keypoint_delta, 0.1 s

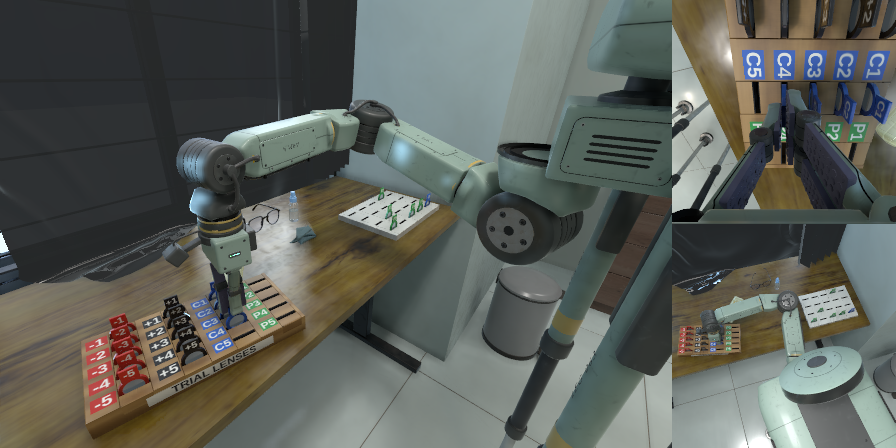R -170 369 427, 0 100 0, -61 0 79, 3. Base. Camera 451, 1 44 90, 100 -2 0

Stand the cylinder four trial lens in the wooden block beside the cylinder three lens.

R500505500507500491493500509 B500500500
